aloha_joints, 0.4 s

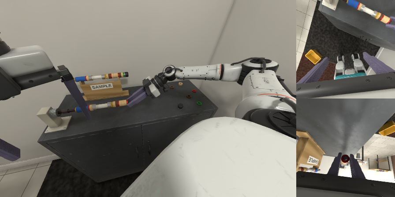R joints 85 84 -98 106 -45 40 116, 491 -271 83, 43 70 -57, -86 52 0, 30. L joints 120 14 -87 93 -60 98 -98, 372 4 249, 0 0 -100, 0 -100 0, 128. Torso joints 382. Head -44 40. Camera 130 -59 456, 54 -53 -65, -70 -72 0
[2.096, 0.237, -1.522, 1.619, -1.047, 1.706, -1.709, 1.00, 1.479, 1.461, -1.702, 1.848, -0.784, 0.696, 2.018, 0.23, 0.382, -0.772, 0.706]

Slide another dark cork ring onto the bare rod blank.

[2.096, 0.237, -1.522, 1.619, -1.047, 1.706, -1.709, 1.00, 1.484, 1.463, -1.702, 1.851, -0.799, 0.701, 2.030, 0.38, 0.382, -0.771, 0.706]
